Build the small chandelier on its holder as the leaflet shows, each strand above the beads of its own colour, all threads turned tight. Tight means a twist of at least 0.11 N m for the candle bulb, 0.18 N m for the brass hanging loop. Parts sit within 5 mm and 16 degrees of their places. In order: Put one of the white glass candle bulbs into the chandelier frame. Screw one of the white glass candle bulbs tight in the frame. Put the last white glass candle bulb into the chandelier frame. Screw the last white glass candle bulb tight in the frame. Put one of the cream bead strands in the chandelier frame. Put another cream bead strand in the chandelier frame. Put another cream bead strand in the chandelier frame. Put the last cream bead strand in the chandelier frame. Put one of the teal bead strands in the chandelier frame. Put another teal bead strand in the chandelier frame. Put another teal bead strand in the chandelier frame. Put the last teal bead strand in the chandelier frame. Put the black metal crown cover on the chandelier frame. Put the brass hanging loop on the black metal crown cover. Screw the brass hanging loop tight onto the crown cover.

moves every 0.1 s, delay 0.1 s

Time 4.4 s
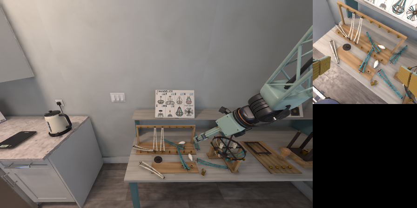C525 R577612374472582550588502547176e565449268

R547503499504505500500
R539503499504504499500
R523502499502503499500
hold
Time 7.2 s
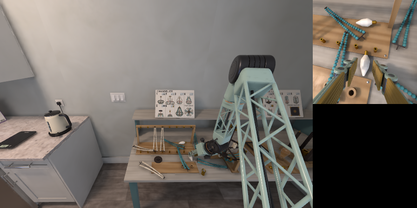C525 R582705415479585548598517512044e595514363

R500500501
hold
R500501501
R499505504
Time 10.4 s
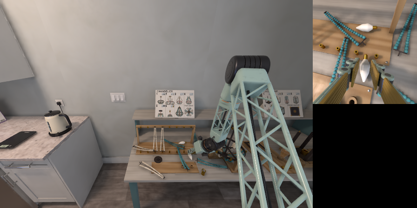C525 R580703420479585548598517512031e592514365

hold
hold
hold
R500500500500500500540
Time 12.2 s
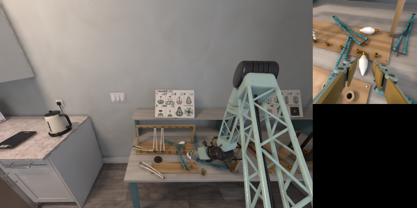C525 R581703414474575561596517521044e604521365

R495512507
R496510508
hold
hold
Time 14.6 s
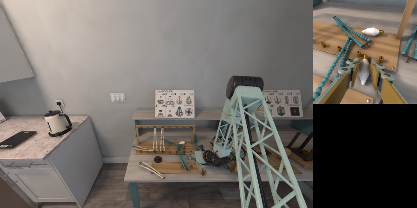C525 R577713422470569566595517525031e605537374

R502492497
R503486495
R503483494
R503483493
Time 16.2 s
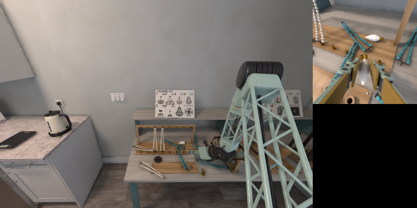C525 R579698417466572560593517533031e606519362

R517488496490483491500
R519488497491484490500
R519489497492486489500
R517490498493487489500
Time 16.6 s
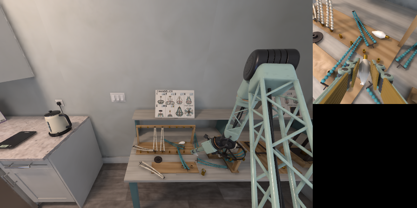C525 R584693415462582542584512553031e604508355

R515491498493489489500
R515492499493489490500
R515492498493490490500
R515493498493490490500
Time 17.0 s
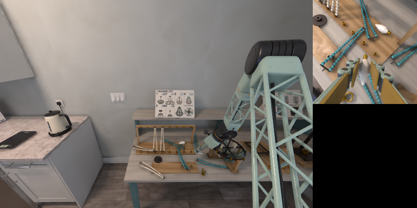C525 R591689414468590528575506566031e601502351

R515493499494490489500
R516494499494491489500
R516494499494491488500
R517494499494491487500
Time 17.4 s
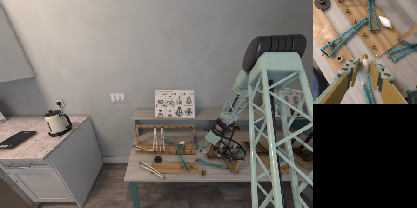C525 R597686413476596517566503575031e596499350

R518493499494491486500
R519493500494491486500
R519491501494491485500
R520491501494491484500
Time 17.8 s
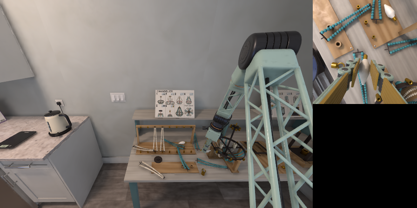C525 R604683413491599508556499583031e591497350

R521490502494491483500
R523490502494491482500
R525489503494490480500
R526488504494489479500
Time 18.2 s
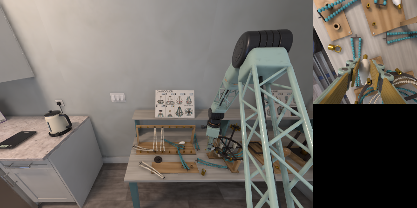C525 R613679413510600500544496590031e585496351

R529486505493489477500
R531486506493489476500
R532485507493488474500
R532483509493488473500
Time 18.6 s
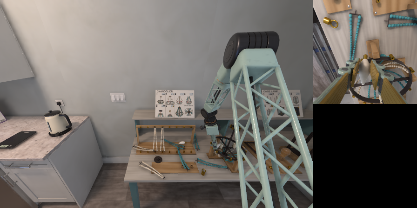C525 R625674414536593495528494596031e578497354

R530481513494488473500
R527481515495489474500
R522484517496489477500
R516489517498491480500
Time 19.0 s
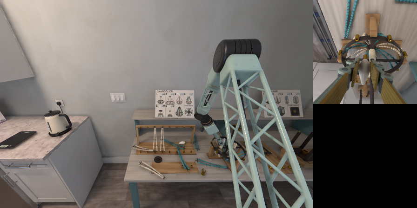C525 R637667418564577496510497599031e572502360

R509501511499494487500
R503512506500497493500
R500511502
hold
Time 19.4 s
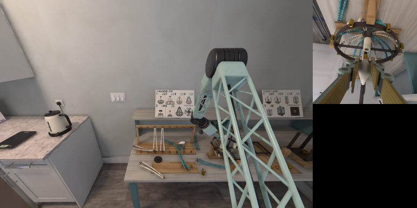C525 R642666423577564500501498600031e568509366

R500500499
hold
hold
hold
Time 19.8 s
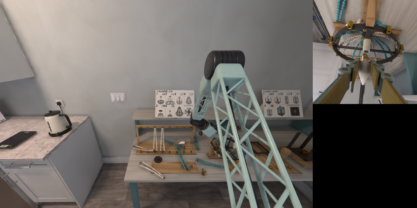C525 R642667423578563501501498600031e568510367

R500501500
R500503501500500499500
R500505501
R500506501
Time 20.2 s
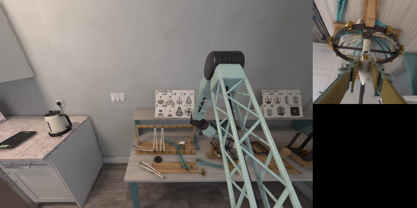C525 R642668424578563501501498600031e568510367

R500505500
R500505500
R500506500
R501506500
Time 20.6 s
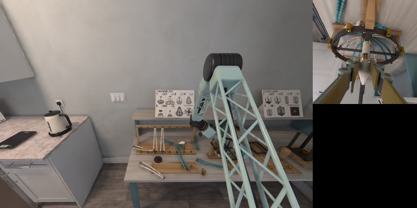C525 R642670424578562501501498600031e568512369

R500506500
R500505500
R500504500
hold
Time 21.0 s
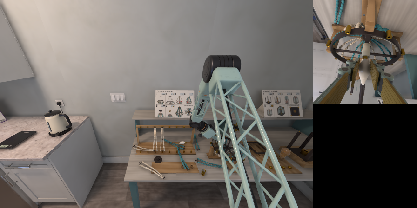C525 R642672424578562501501498600031e568514370

R500503500
hold
hold
R500500500500500500500
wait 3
R500500500500500500511
hold
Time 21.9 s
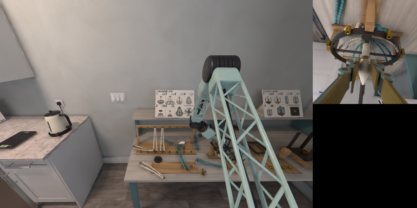C525 R642672424579562501501498600031e568514370

hold
hold
R501500500500498502500
R502500499500492506500
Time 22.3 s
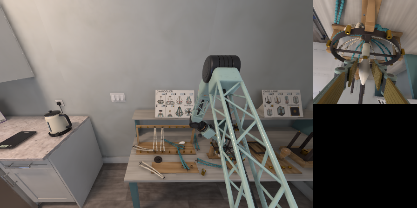C525 R642672424579562501501498600042e568514370

R503499497499485511500
R503498496498479515500
R503497497496475517500
R504496497494473518500
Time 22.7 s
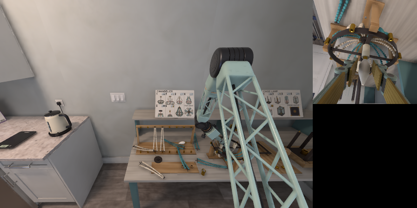C525 R643672423570571513483499599042e574506362

R504496497493475518500
R504497498494479516500
R503497500495483513500
R502498501496487509500
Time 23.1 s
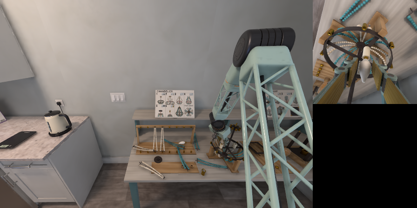C525 R644671422546585525452501587042e587494349

R502499501496489507500
R502500500497492505500
R502500501498493505500
R501500500498494504500
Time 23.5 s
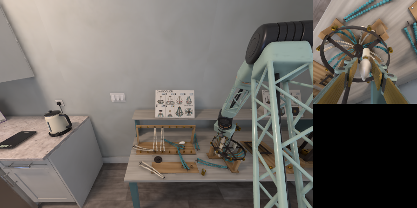C525 R645670422534590526438500579042e593492344

R501500500498495503500
R500500500498496502500
R500500501498496502500
hold
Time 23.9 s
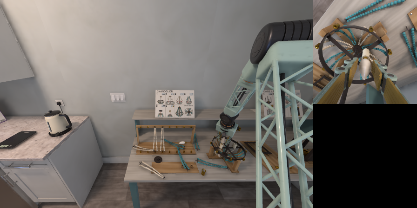C525 R646670422528592526433500574042e596492343

hold
R500500499
hold
R500499499
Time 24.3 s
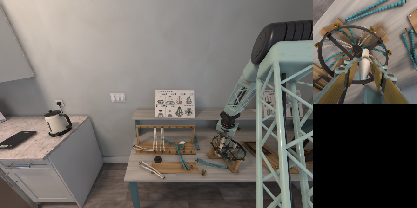C525 R646670422527593526431500573042e596492342

R500498500501501500500
R500497500501501500486
hold
hold
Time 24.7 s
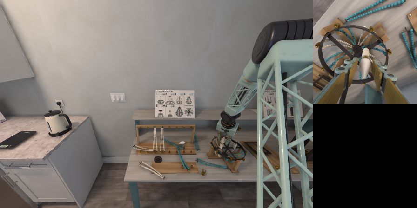C525 R646669422527593526432499573042e596492342

hold
hold
hold
R500500500500504500496
R499500500500514500500
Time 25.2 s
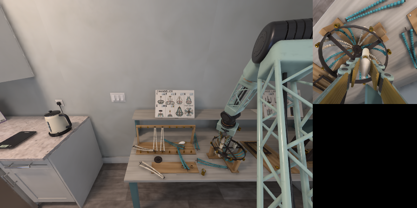C525 R646669422527593526432499573031e596491342

R499500501500523500500
R499500502500528500500
R499500502500534500500
R499500503501540500500
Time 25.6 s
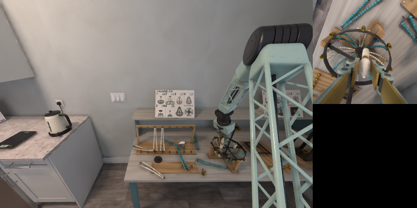C525 R645669423534593514461500592031e592494346

R500500503502543499500
R500501504502543499500
R501501504503543498500
R502501504503543498500
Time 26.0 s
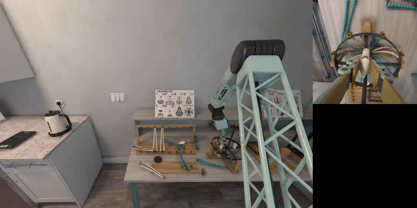C525 R645669424536593489522503598031e589502355

R503501503503542498500
R504501503503542498500
R504501503503543498500
R504501502503543498500
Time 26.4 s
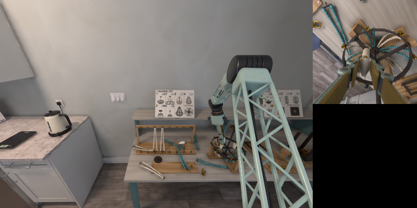C525 R645669425524592469575502566031e593514364

R504502502503543498500
R504502501503539498511
R503502501502524498500
hold
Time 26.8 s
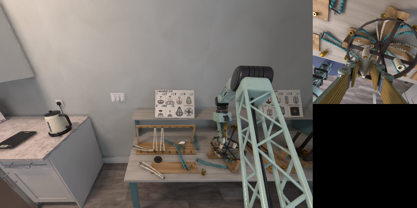C525 R646669425504592461599501513036e603525367

hold
R500499500501495499500
R500500500501480499500
R498500500501465499500
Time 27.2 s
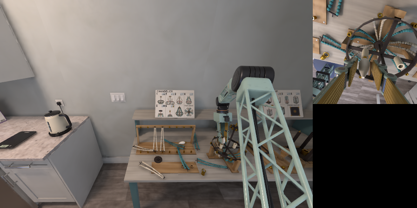C525 R647669425506592462599500515042e604525367

R496499499501457499500
R498499499501455499500
R498499498500455499500
R498498498500455499500
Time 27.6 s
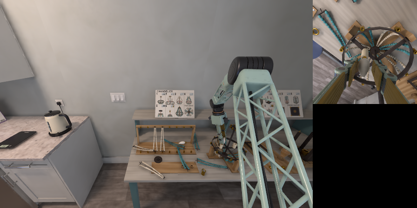C525 R646670425526593473573500569042e595515364

R498499498501456500500
R499499497501456500500
R500499497501456500500
R500499498500456500500
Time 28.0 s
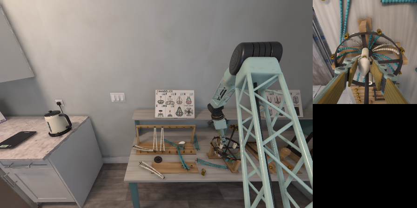C525 R645670424538592494517500598042e589504357

R501499497500457501500
R501500497500458501500
R501499497501461501500
R501500498501465501500
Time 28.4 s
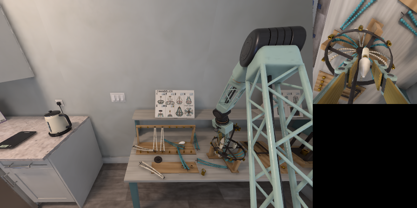C525 R645669423535592516457501590042e591495348

R502500499501474501486
R502500499500487501500
R501501499500496501500
R500501500500500501500
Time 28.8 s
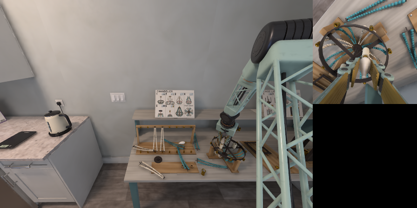C525 R646669422528592526431500573032e596492342

R500501500500507501500
R499501501500519501496
R499501501500529500500
R499501502501535500500
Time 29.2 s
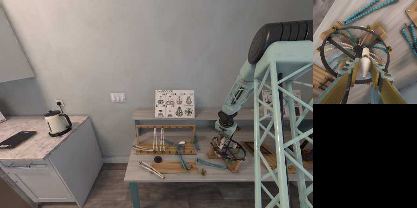C525 R645669423531593520445500583031e594492343

R499501503502540500500
R499501503502543501500
R500501503503544500500
R501501503504543499500
